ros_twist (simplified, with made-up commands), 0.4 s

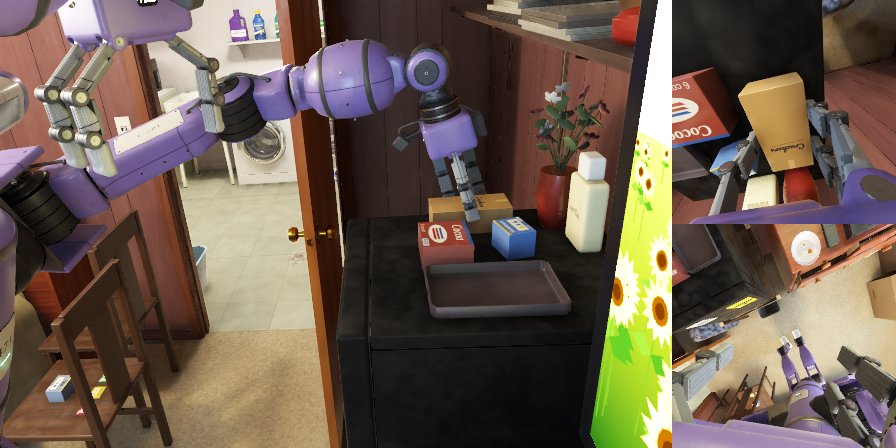R 405 -111 1433, 1 0 -100, -67 -74 -1, 128. L 811 226 1198, 27 -3 -96, 10 99 0, 68. Camera 576 -626 1565, 0 91 -41, 100 -4 -9

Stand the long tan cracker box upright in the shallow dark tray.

right_twist: {linear: {x: 0.172, y: 0.107, z: -0.009}, angular: {x: 0.01, y: -0.28, z: 0.17}}
right_gripper: {position: 0.101}
left_twist: {linear: {x: -0.042, y: -0.016, z: 0.116}, angular: {x: -0.04, y: -0.38, z: -0.12}}
left_gripper: {position: 0.065}
